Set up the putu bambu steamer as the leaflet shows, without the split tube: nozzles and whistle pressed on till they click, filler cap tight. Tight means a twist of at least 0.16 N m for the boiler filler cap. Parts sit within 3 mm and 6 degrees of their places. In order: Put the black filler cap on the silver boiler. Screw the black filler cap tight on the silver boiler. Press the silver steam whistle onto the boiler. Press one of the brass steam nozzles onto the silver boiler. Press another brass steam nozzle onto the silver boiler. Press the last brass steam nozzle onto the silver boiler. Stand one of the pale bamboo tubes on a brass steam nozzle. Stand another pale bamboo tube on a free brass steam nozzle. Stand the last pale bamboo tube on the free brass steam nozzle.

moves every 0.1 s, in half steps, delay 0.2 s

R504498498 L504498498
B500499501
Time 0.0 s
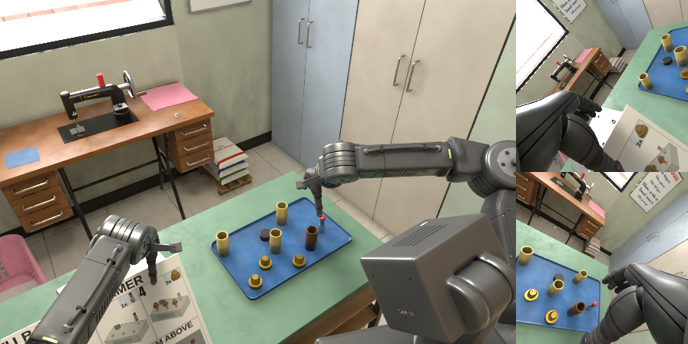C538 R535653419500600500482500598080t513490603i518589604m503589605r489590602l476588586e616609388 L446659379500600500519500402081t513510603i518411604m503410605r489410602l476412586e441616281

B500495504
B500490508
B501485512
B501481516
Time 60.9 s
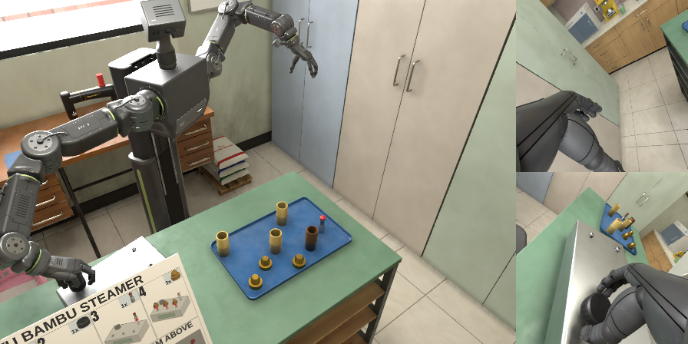C538 R380709402500600500596500528047t513509605i520569605m505569605r491534555l482533550e353646463 L547659617500600500411500545081t513510603i518411604m503410605r489410602l476412586e474616681

R499498502500506500500t500504500i500495500m500495500
R501498503500508500500t500504500i500495500m500495500
R501498503500518500500t500499500i500495500m500495500
R501500503500550500500i500495500m500495500
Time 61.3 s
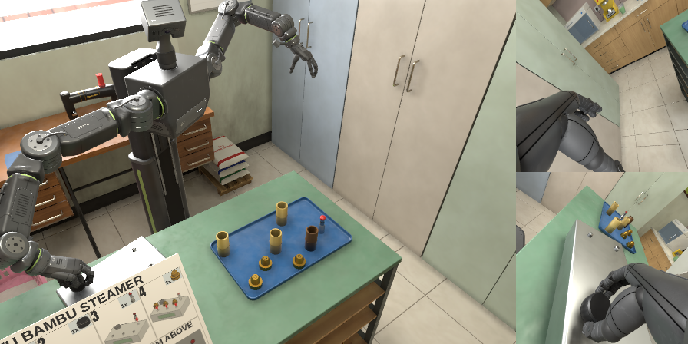C538 R380709402500600500597500525037t513513605i520563605m505563605r491533555l482533550e353646464 L547659617500600500411500545081t513510603i518411604m503410605r489410602l476412586e474616681

R499500502500584500500i500499500m500495500
R499498502500612500500t501514498i499494499m500495498r500500499l500500499
R496498503498626499500t502528493i498488496m500489495r500500498l500500498e441450578
R496498503498632499500t504537487i498483494m499484493r500500497
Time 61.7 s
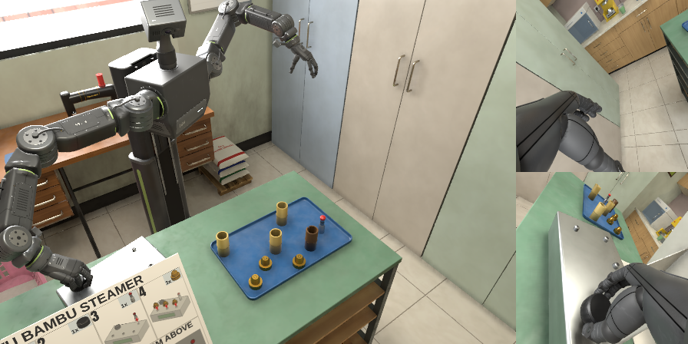C538 R381709402499600500600501497035t513512605i520560606m505560606r491533555l482533550e348644468 L548659617500600500411500545081t513510603i518411604m503410605r489410602l476412586e474616681

R496496503496630498500t504534488i498483494m499483493l501500498
R497496501496622498500t504534488i498481494m499481493r500500498l501500498
R498496504496606498500r500500498
R498496504499572497500t503533488r500500498l500500498
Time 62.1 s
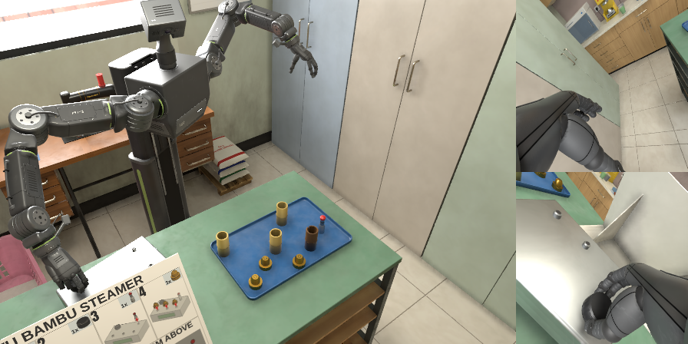C538 R380709402498600501573502431030t513517604i520559605m505561605r491533553l482533548e342634478 L547659617500600500411500545081t513510603i518411604m503410605r489410602l476412586e474616681

R500496504499538497500
Rm500480492r500500498l500500498
hold
hold
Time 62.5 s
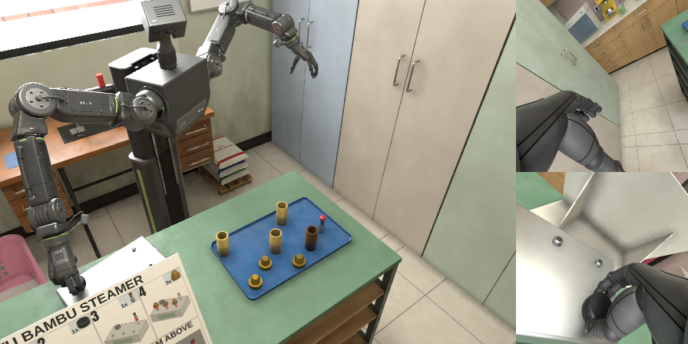C538 R380709402500600500541500409030t512517604i521559605m505561605r492533551l482533546e353615474 L548659616500600500411500545081t513510603i518411604m503410605r489410602l476412586e474616681

Rm498480492r500501498l500501498
Rt502518496i498490498m499489497r500500499l500500499
R498498504500496500500t500501500i499500500m500499500r500500501l500500501
R498498504500492500500t500499500i500501500m501501500
R498498504500488500500t500499500i500501500m501501500r500500501l500500501
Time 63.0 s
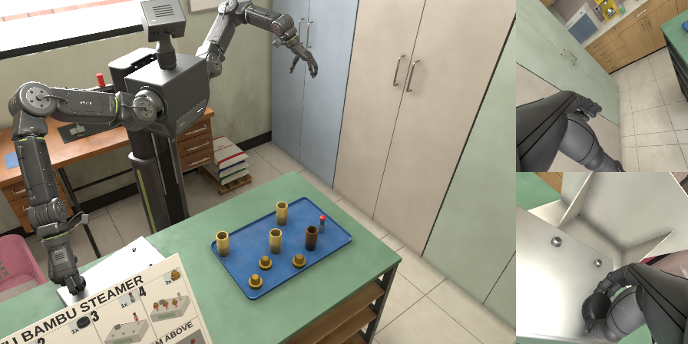C538 R380709402500600500540500408030t512517604i521559605m505561605r492534548l482534544e354614474 L548659616500600500411500545081t513510603i518411604m503410605r489410602l476412586e474616681

R498498504500470500500t500498500i500501500m500502500e456544521
R499498502500444500500t500497500i500502500m500502500
R499498502500416500500t500493499i500508499m500508499r500500502l500500501
R499500502500394500500t500493499i499509499m499508499r500500503l500500502
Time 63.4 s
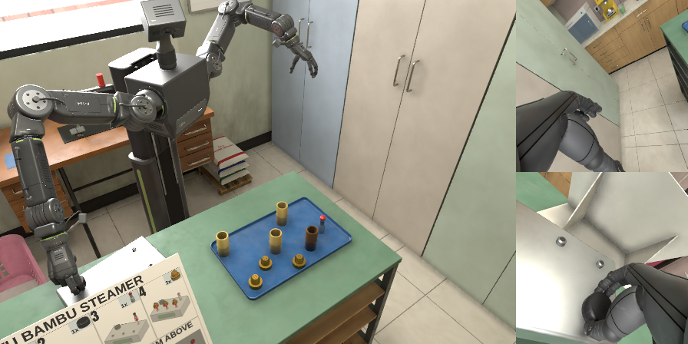C538 R380709402500600500549500413036t512514605i521562606m506564606r492533550l482534545e350617476 L548659617500600500411500545081t513510603i518411604m503410605r489410602l476412586e474616681

R500500500500380500500t500495500i499507500m499505500l500500503
R503500499500374500500t500498500m499501500
R504498500500372500500r500500502e549564428
R504496502501380498500t500501500l500500501
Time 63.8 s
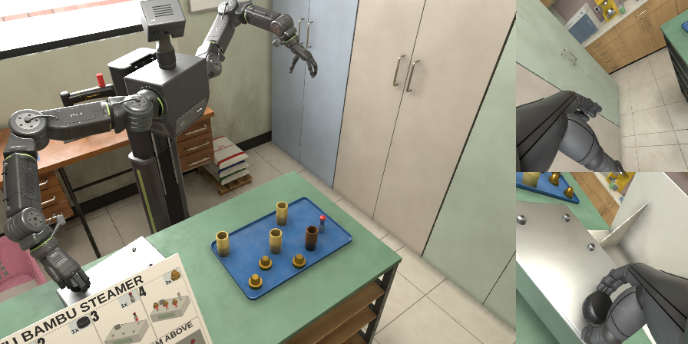C538 R380709402499600500589501454051t512507604i521571605m505571605r492533552l482533547e341638478 L547659617500600500411500545081t513510603i518411604m503410605r489410602l476412586e474616681

R502496501501394498500e574516423
R502496501501428498500r500501502l501499502
R502498501500460500500
hold
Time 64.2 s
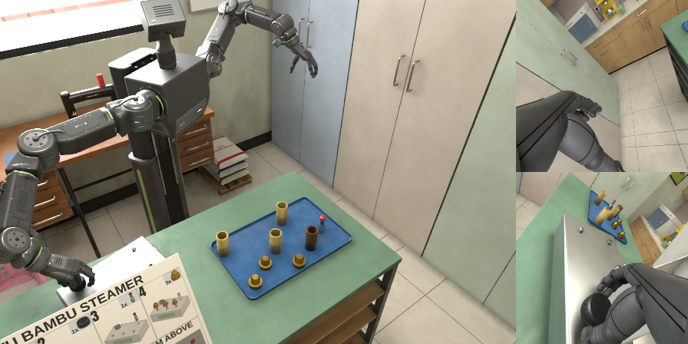C538 R380709402500600500599500517050t512508604i520571605m505571605r492533554l481533549e349647467 L548659617500600500411500545081t513510603i518411604m503410605r489410602l476412586e474616681

hold
hold
R499500502
R499500502500502500500t500506500i499495500m500495500
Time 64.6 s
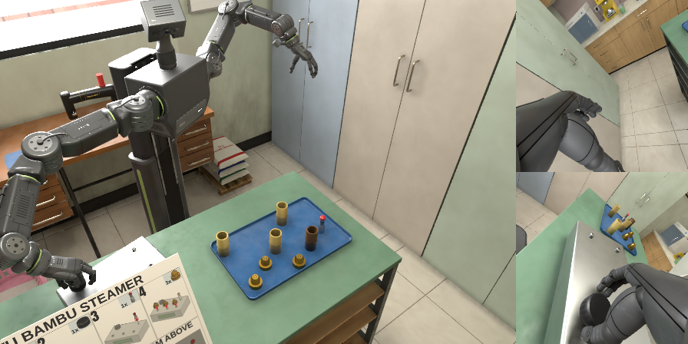C538 R380709402500600500596500528050t512508604i520571605m505571605r492534556l482533550e353647463 L548659617500600500411500545081t513510603i518411604m503410605r489410602l476412586e474616681

R499498502500504500500
Ri500495500m500495500
R499498502500506500500t501500500i500495500m500495500
R499498502500506500500t500499500i500495500m500495500
R499498502500510500500i500495500m500495500
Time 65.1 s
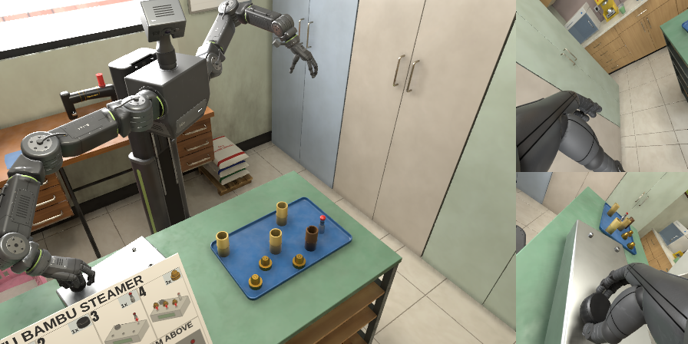C538 R380709402500600500596500527041t512512604i520567605m505566605r492534556l482533550e353647464 L547659617500600500411500545081t513510603i518411604m503410605r489410602l476412586e474616681

R499498502500532500500i500495500m500495500
R499500502500568500500i500495500m500495500e455476545
R498500504500602500500i500494500m500495500
R496498503500622500500t501508500i499496499m500496499r500500499
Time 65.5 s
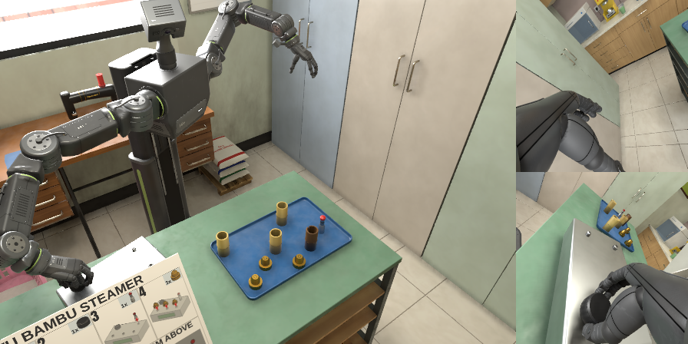C538 R380709402500600500598500521037t512511604i520561605m505561605r492534556l482533550e352646465 L548659617500600500411500545081t513510603i518411604m503410605r489410602l476412586e474616681

R496498503498628499500t502522496i499491497m500491496r500500498l500500498e458424566
R495498502498630499500t503534490i498485495m499485493
R496498503498626499500t504534489i498482494m499482492r500500497l501500498
R496496503498616499500t503534489i497480494m499479492l501500498
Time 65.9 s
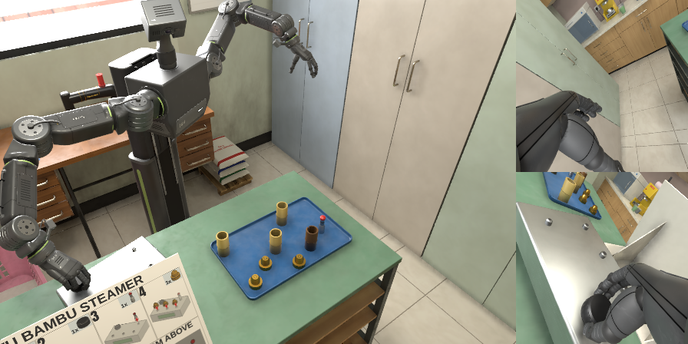C538 R381709402499600501592501462033t512514604i520559605m505560606r492534555l482533550e343639475 L548659617500600500411500545081t513510603i518411604m503410605r489410602l476412586e474616681

R496496503498590499500t503533489r500500498
R498496504498556499500r500500498l500500498
Ri497480493m499479491r500500498l500500498
hold
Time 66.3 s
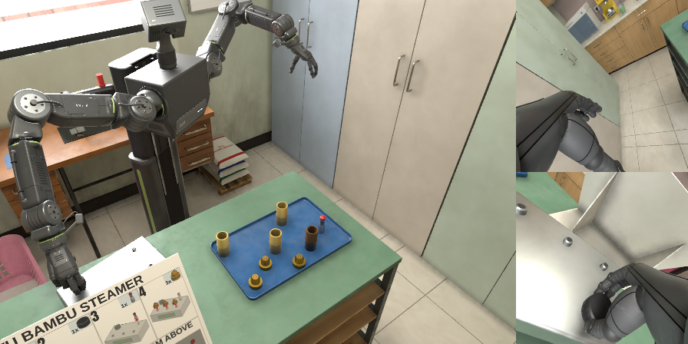C538 R381709402499600501550501413030t513516604i520558606m505560606r492534552l483533547e350618475 L548659617500600500411500545081t513510603i518411604m503410605r489410602l476412586e474616681

Rt503533488r500500498l500500498
R496498504500500500500
hold
Rr500501498l500501499
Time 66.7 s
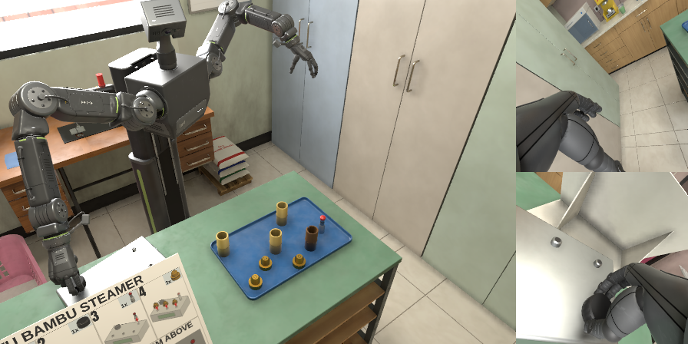C538 R381709402500600500540500408030t512516604i520558606m504560606r492534550l482533545e355614473 L548659616500600500411500545081t513510603i518411604m503410605r489410602l476412586e474616681

hold
R498498504
hold
Rr499501499l500501499
hold
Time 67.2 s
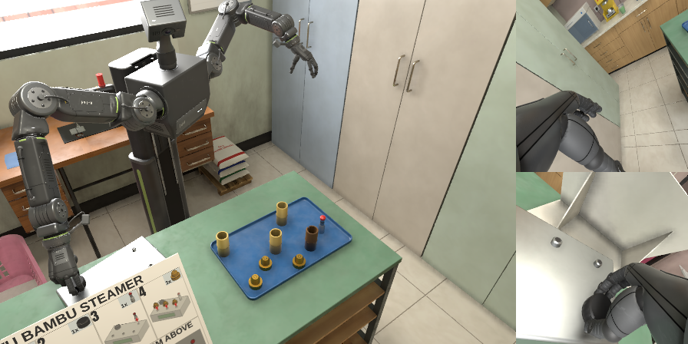C538 R381709402500600500540500408030t512516604i520558605m504560606r492535548l482534544e355614474 L548659616500600500411500545081t513510603i518411604m503410605r489410602l476412586e474616681

Rt502529491i498484495m500482493
R496498503500498500500t501513498i499493499m500492498
R496498504500496500500t500499500i500501500m500501500r501499501l500499501
R496498504500492500500t500499500i500501500
R496500504500486500500t500498500i500501500m500501500
R496498503500464500500t500498500i500501500m500501500
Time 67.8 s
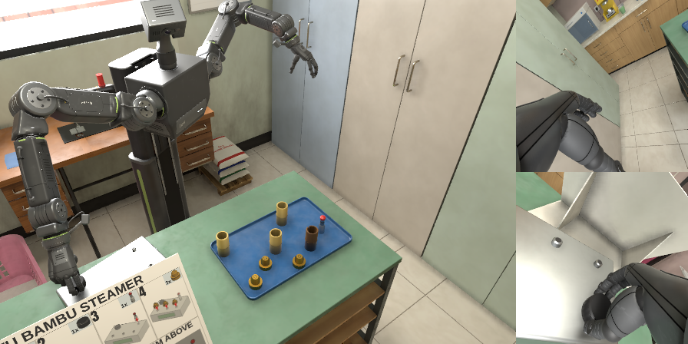C538 R381709402500600500541500409033t512514605i520560606m504562606r492535547l482534543e354614474 L548659617500600500411500545081t513510603i518411604m503410605r489410602l476412586e474616681

R498498504500438500500t500496499i500503499m500503499
R499500502500416500500t500493500i499510499m501509499r499500503l501499503
R499500502500396500500i499510499
R500500500500382500500t500497500i500506500m501505500r499501504l500501504
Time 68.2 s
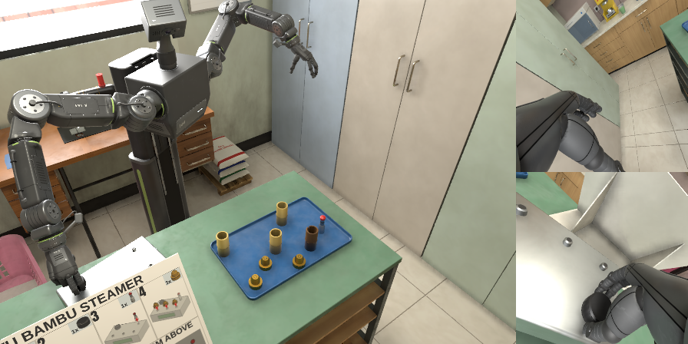C538 R380709402499600500560500420039t512512604i520563606m504564606r492534548l482534544e347622477 L548659617500600500411500545081t513510603i518411604m503410605r489410602l476412586e474616681

R503498499500374500500r500500504l500500503
R503498499500372500500r500499504l500500503e550564431
R504496502501380498500
R502496501501396498500e574510427
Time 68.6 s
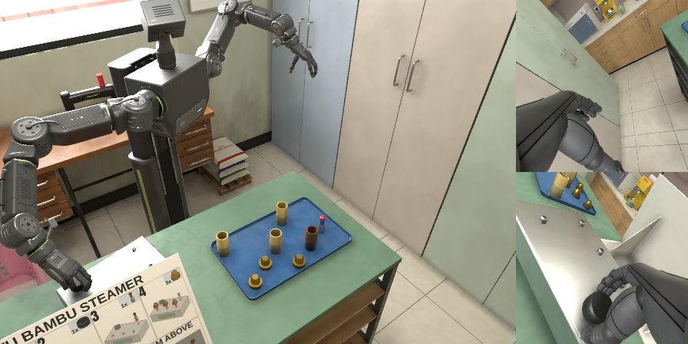C538 R380709402499600500596501472051t512508604i520571605m505571606r492535553l482533548e342642476 L547659617500600500411500545081t513510603i518411604m503410605r489410602l476412586e474616681

R502496501501432498500r500500501l500500501
R502498501500464500500
hold
hold
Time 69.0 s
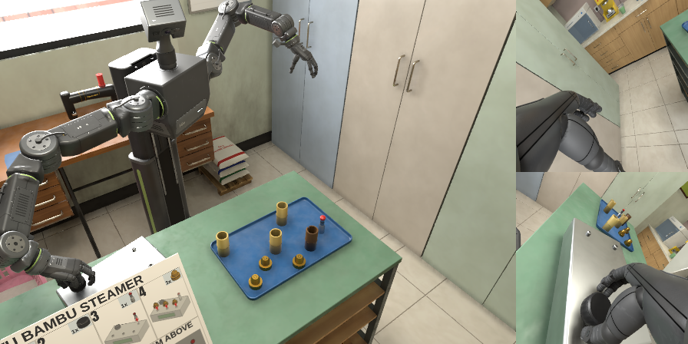C538 R380709402500600500597500523050t512508604i520571605m505571606r492534555l482533550e352647465 L548659616500600500411500545081t513510603i518411604m503410605r489410602l476412586e474616681

hold
Rt500501500i500499500m500499500
R499498502500502500500t500506500i500495500m500495500
R499498502500504500500
R499498502500506500500i500495500m500495500
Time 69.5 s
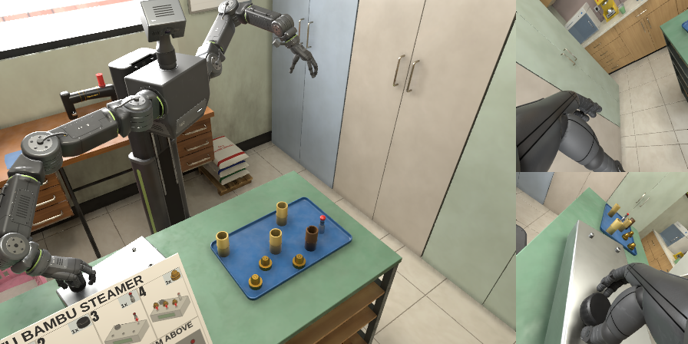C538 R380709402500600500596500528050t512508604i520571605m505571606r492534556l482533550e353647463 L547659617500600500411500545081t513510603i518411604m503410605r489410602l476412586e474616681

R499498502500506500500t500504500i500495500m500494500
R499500502500508500500t500499500i500495500m500494500
R499500502500516500500i500495500m500494500
R499500502500548500500i500495500m500494500
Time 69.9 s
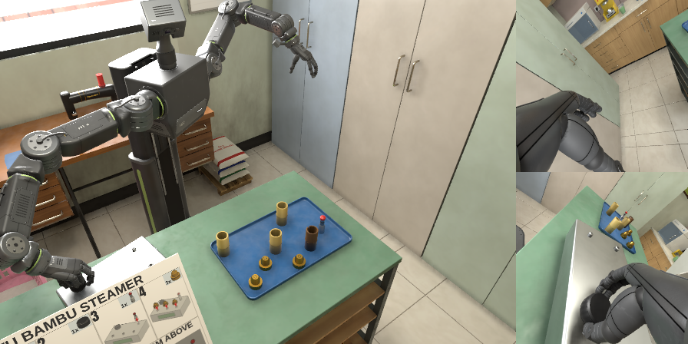C538 R380709402500600500597500526039t512513604i520565605m505565606r492534556l482533550e353646464 L547659617500600500411500545081t513510603i518411604m503410605r489410602l476412586e474616681

R499498502500586500500i500495500m500499499
R498498504500614500500t500501500i499499500m500498499
R496498503500626500500t501515498i499494498m500492497r500500499l501500499e448432573
R496498503498630499500t502528493i498488496m500486495r500500497l501500498
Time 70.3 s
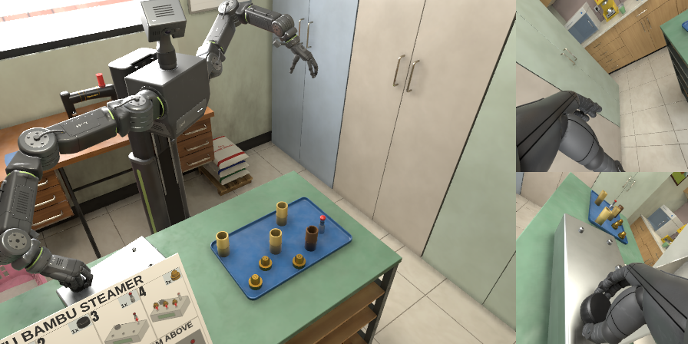C538 R380709402499600500600501505036t512511604i521560606m505560606r492534556l482533550e349645468 L548659617500600500411500545081t513510603i518411604m503410605r489410602l476412586e474616681

R496498503498630499500t504535488i498482494m499481492
R496496503496622498500t503532489m499480492l501500498
R496496503496606498500t503532489i497481495m499479492r500500498l500500498
R498496504496572498500i497481494r500500498
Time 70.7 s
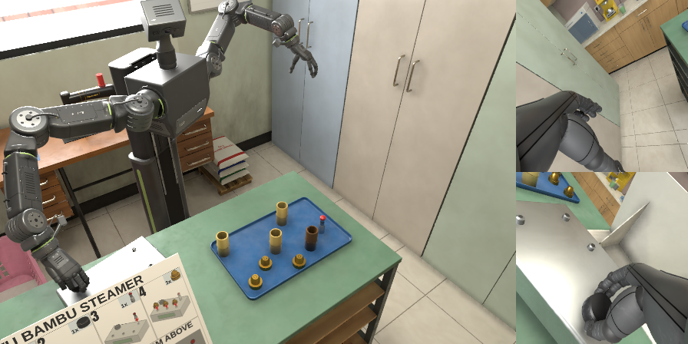C538 R380710402498600501579502438031t512516604i521559605m505561605r492534553l482533548e343632477 L547659617500600500411500545081t513510603i518411604m503410605r489410602l476412586e474616681

R498496504498540499500r500500498l500500498
hold
Rr500500498l500501498
hold
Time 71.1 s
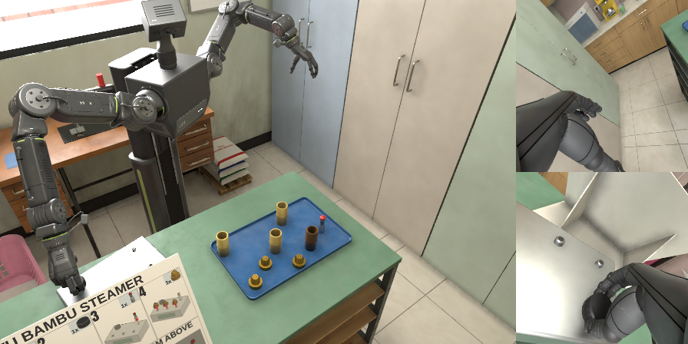C538 R381709402499600500542500409030t513516604i521558605m505561606r492534551l482533546e354614474 L548659616500600500411500545081t513510603i518411604m503410605r489410602l476412586e474616681

hold
R498498504r500501498l500501498
hold
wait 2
R498498504t504533488m500479491r500501499
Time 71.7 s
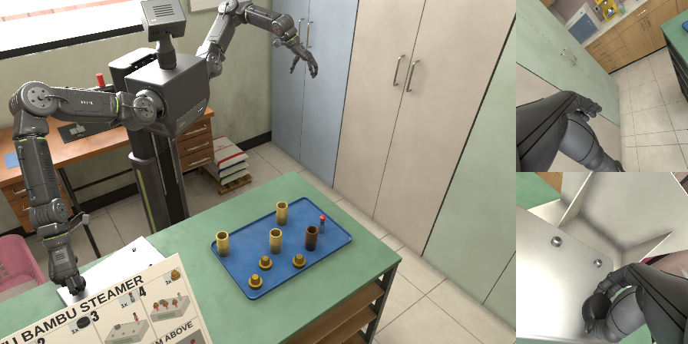C538 R381709402499600500540500408030t512516604i521558605m505561606r492534548l482535543e355613473 L548659616500600500411500545081t513510603i518411604m503410605r489410602l476412586e474616681

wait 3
R498498504500498500500t502524493i497487496m498485494r500501500
R497498505500494500500t500507499i499496499m499495499r500501500
R497498505500490500500t500499500i500501500m500501500r500499500
R496498504500480500500t500499500i501501500m501501500r500499500
R498498504500454500500t500498500i500501500m501501500e435572528
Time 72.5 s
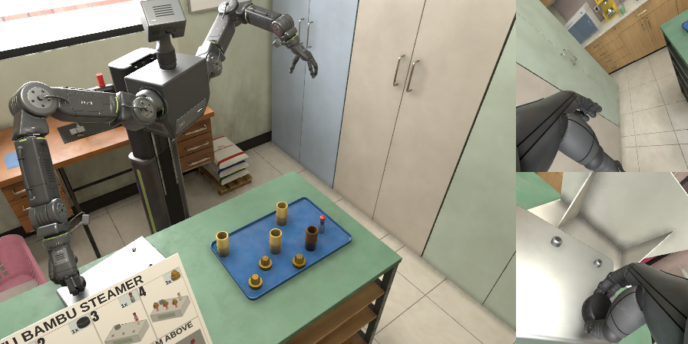C538 R381709402499600500541500409031t513516604i521559605m505561606r492536547l482535543e355614473 L548659616500600500411500545081t513510603i518411604m503410605r489410602l476412586e474616681

R498498504500424500500t500498500i500501500m501501500
R499498502501396498500t500495500i499506500m500505500r500500501l500500501e433636518
R499500502501380498500t500493500i499511500m500510499l500499503
R502500501501372498500t500495500i498511499m499508499r500499505
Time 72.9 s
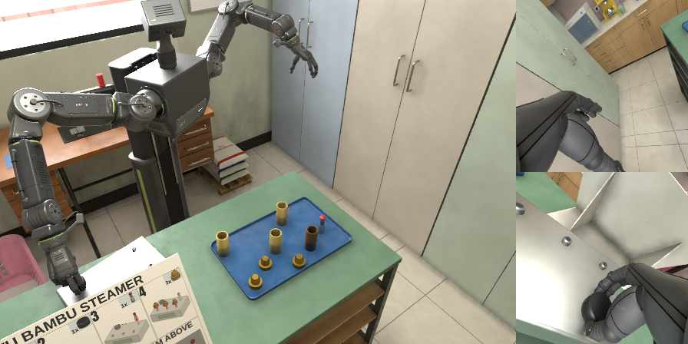C538 R380709402499600500558500419036t513514604i521562605m506564606r492535547l482535543e346623477 L548659617500600500411500545081t513510603i518411604m503410605r489410602l476412586e474616681

R504498500500370500500i499505499m499504499r500499504l501499505
R504496500500376500500i499500500m499499500l500500503
R502496501500388500500r500500502e570532423
R502496501500418500500l500500501
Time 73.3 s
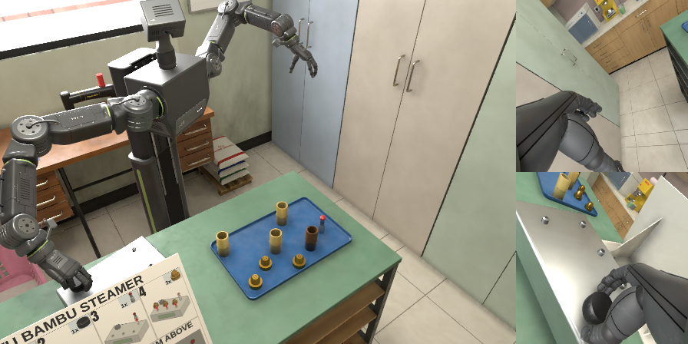C538 R380710402499600500597501474052t513508604i520573605m506572605r492534551l482534546e343642474 L547659617500600500411500545081t513510603i518411604m503410605r489410602l476412586e474616681

R501498503500452500500r500500502l500500501
Rr500500503l501499502
Rr500500502l500500501
Rl500499501
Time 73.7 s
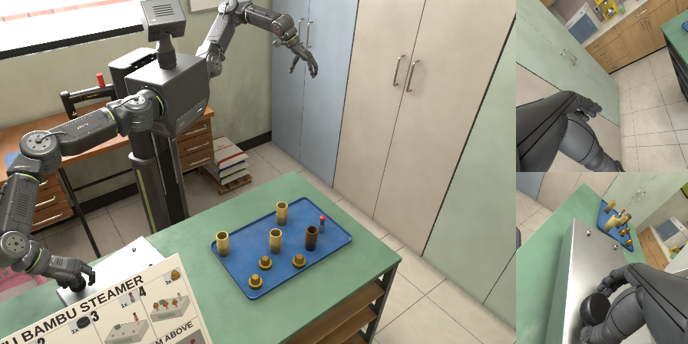C538 R380709402500600500597500523050t513508604i519571605m505571605r492534553l482534548e352647464 L548659616500600500411500545081t513510603i518411604m503410605r489410602l476412586e474616681

hold
Rt500505500i500496500m500496500
R500498500500502500500t500506500i500495500m500495500
R500498500500504500500m500495500
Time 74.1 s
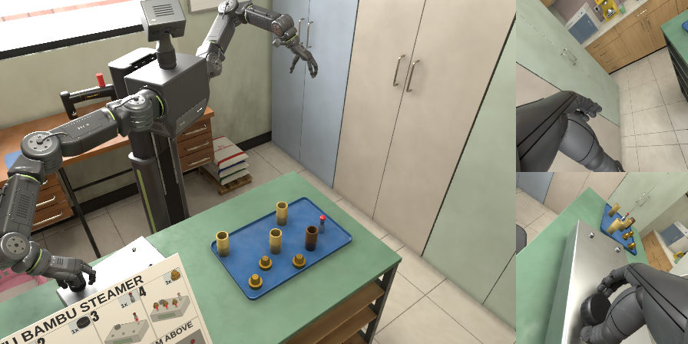C538 R380709402500600500596500528050t513508604i519571605m505570605r492534555l482533550e353647463 L547659617500600500411500545081t513510603i518411604m503410605r489410602l476412586e474616681

R499498502500506500500t500505500i500495500m500495500
R499498502500506500500t500499500i500495500m500495500
R499498502500508500500i500495500m500495500
R499498502500522500500i500495500m500495500
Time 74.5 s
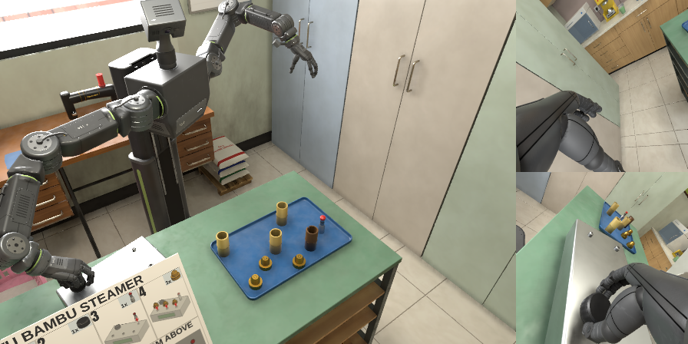C538 R380709402500600500597500526039t513513604i519565605m505564605r492534555l482532550e353647464 L547659617500600500411500545081t513510603i518411604m503410605r489410602l476412586e474616681

R499500502500556500500i500495500m500494500
R499500502500592500500t500501500i500499500m500499500
R496498503500616500500t501513499i500495499m500494498l501500499e439450573
R496498503498628499500t502526494i499489497m500488495r500500498l501500498
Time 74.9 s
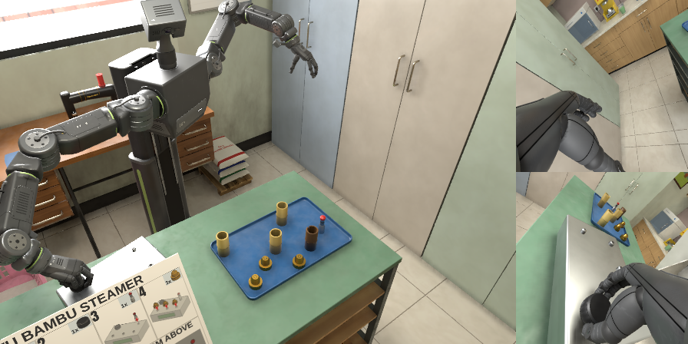C538 R381709402499600500600501509036t513511604i520560606m505560606r492534555l482532550e350646466 L548659617500600500411500545081t513510603i518411604m503410605r489410602l476412586e474616681

R496498503498632499500t503536488i498482494m499482492
R496496503498630499500t503533489m499481492r500500497l501500498e513378527
R496496503498620499500t503533488i497480494m499479491l501500498
R496496503496600498500r499500498
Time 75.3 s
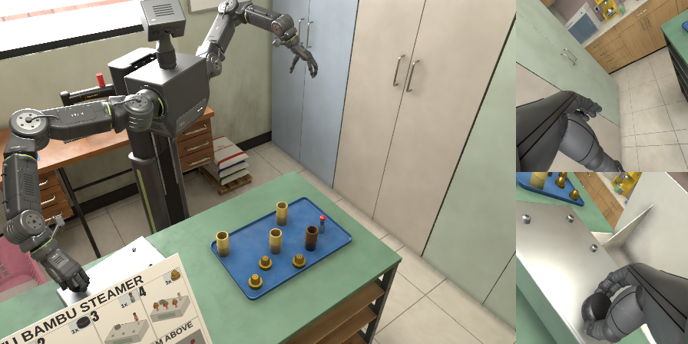C538 R380710402498600501582502442031t513516604i520559605m505561605r492534553l483532548e342636476 L547659617500600500411500545081t513510603i518411604m503410605r489410602l476412586e474615681

R498496504496564498500t503533488r499500498l500500498
Rr500500498l500500498
hold
Rr500501498l500501498
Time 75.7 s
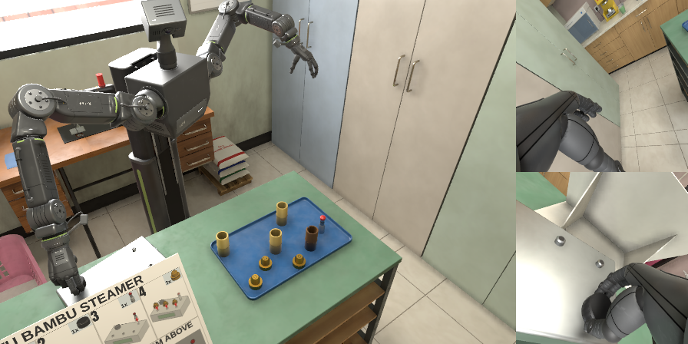C538 R381709402499600500545501411031t513516604i520559605m506560605r492534551l483533546e352616474 L548659616500600500411500545081t513510603i518411604m503410605r489410602l476412586e474616681

hold
R498498504
hold
Rr500501499l500501499
hold
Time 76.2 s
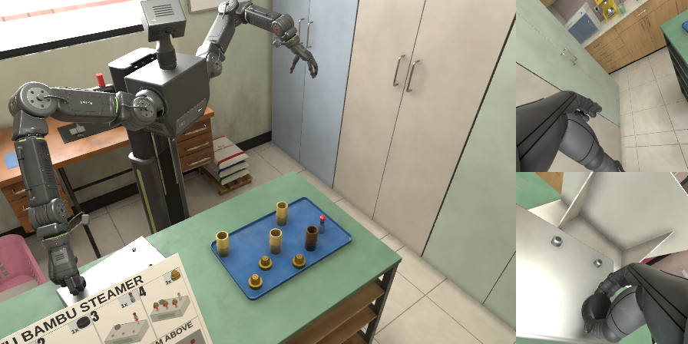C538 R381709402500600500541500409031t513516604i520559606m506560605r492534549l482534544e354614473 L548659616500600500411500545081t513510603i518411604m503410605r489410602l476412586e474616681

hold
R499498502
Rr500501499l500501500
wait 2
R498498504500498500500t502521495i499488497m499487496
R497498505500496500500t500504500i500498500m500498500
R497498505500492500500t500499500i500501500m500501500l500499500
R497498505500482500500t500499500i499501500m500501500r500499500
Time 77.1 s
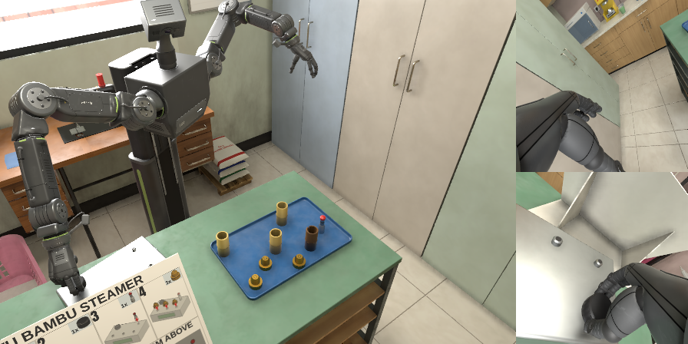C538 R381709402499600500541500409031t513516604i520559606m506560606r492536547l482535543e355614473 L548659617500600500411500545081t513510603i518411604m503410605r489410602l476412586e474616681

R498498504500456500500t500498499i499501499m500501499e437570527
R498498504500426500500t500497500i500501500m500501500
R499498502500400500500t500494499i500507499m500506499r500500501l500500501e432634520
R499500502501384498500t500493500i500511499m500510499r500499505l500499503
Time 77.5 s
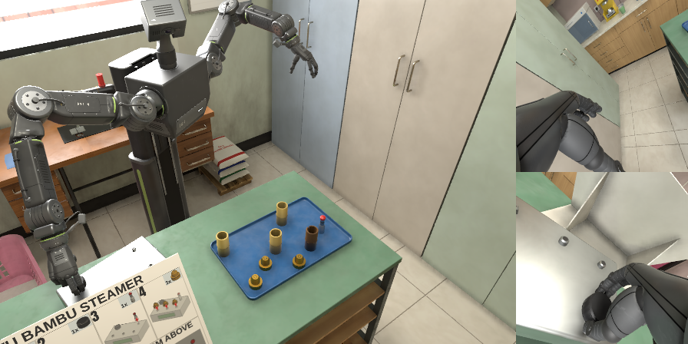C538 R380709402499600500553500415036t513514604i519562606m506563606r492535547l481534543e350618476 L548659617500600500411500545081t513510603i518411604m503410605r489410602l476412586e474616681

R502500501501374498500t500495500i500508499m500508499
R504498500501370498500t500498501i500503500m500503500l501499505
R504496500500376500500
R503496499500386500500t500501500r500500502l501500503e571530426
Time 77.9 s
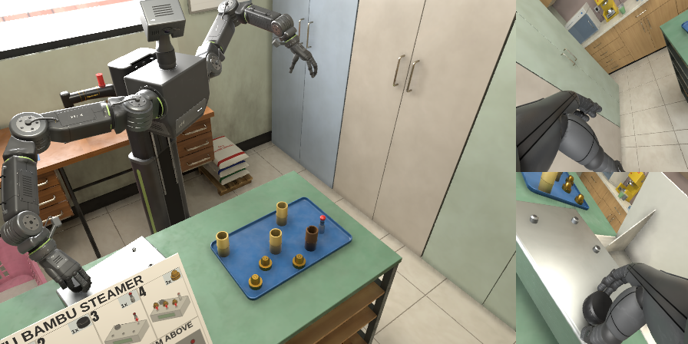C538 R380710402499600500593501464052t513507604i520572605m506572605r492534552l481533546e342639477 L547659617500600500411500545081t513510603i518411604m503410605r489410602l476412586e474616681

R502496501500414500500m500499500
R502498501500448500500l500500501
Rr500500502
hold
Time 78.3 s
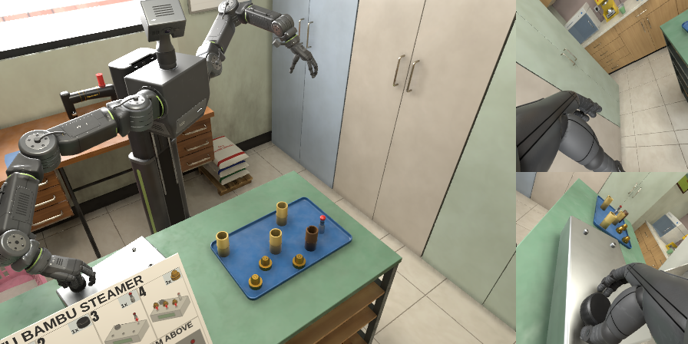C538 R380709402500600500598500518050t513508604i520571605m506571605r492534553l482533549e351647466 L548659617500600500411500545081t513510603i518411604m503410605r489410602l476412586e474616681

hold
hold
R499498502
hold
hold
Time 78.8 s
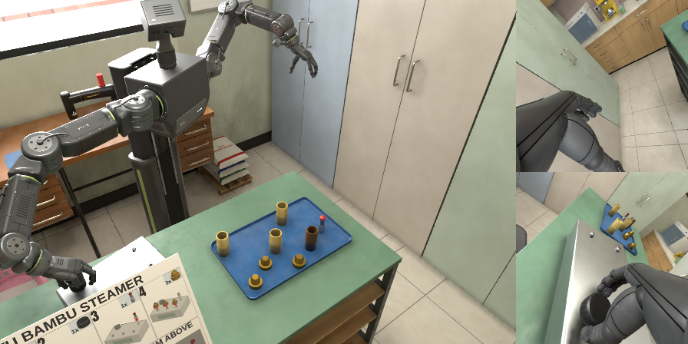C538 R380709402500600500596500528050t513508604i520571605m506571605r492534555l482533550e353647463 L547659617500600500411500545081t513510603i518411604m503410605r489410602l476412586e474615681

R497496501
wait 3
Rt500501500i500499500
R499498502500502500500t500506500i500495500m500495500
R499498502500504500500
Ri500495500m500495500
